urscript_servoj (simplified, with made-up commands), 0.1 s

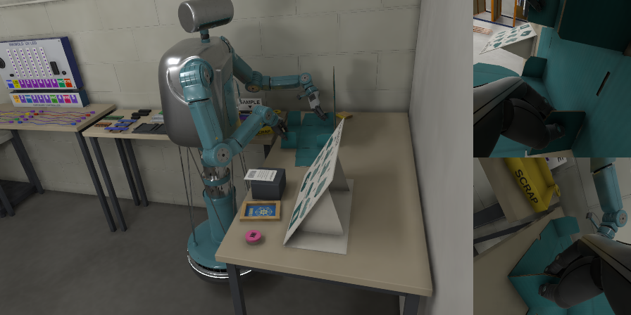R joints 13 16 -48 119 20 -62 -40, 358 25 59, 46 5 -89, 7 99 9, 0, tips 16 38 123, 22 50 125, 4 52 125. L joints 28 33 -17 78 81 -64 -109, 545 260 47, 56 -10 -82, 9 99 -6, 0, tips 16 -40 123, 21 -51 126, 4 -52 124. Torso joints 346. Base. Camera 462 -1526 811, -19 86 -47, 98 16 -12
right: servoj([0.2229, 0.2801, -0.8356, 2.0790, 0.3497, -1.0798, -0.7017])
right: rq_move(255)
right: set_thumb([0.016, 0.038, 0.123])
right: set_index([0.022, 0.050, 0.125])
right: set_middle([0.004, 0.052, 0.125])
left: servoj([0.4962, 0.5825, -0.3018, 1.3532, 1.4089, -1.1133, -1.8939])
left: rq_move(255)
left: set_thumb([0.016, -0.040, 0.123])
left: set_index([0.021, -0.051, 0.126])
left: set_middle([0.004, -0.052, 0.124])
set_torso([0.346])
set_base([0.000, 0.000, 0.0000])

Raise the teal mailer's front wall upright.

right: servoj([0.2861, 0.2630, -0.8049, 2.0429, 0.4659, -1.1550, -0.6838])
right: set_thumb([0.019, 0.062, 0.112])
right: set_index([0.019, 0.033, 0.116])
right: set_middle([0.005, 0.044, 0.120])
left: servoj([0.4994, 0.5756, -0.3100, 1.3253, 1.4044, -1.1158, -1.9082])
left: set_thumb([0.021, -0.071, 0.108])
left: set_index([0.017, -0.018, 0.104])
left: set_middle([0.004, -0.046, 0.121])
set_base([0.000, 0.000, -0.0002])
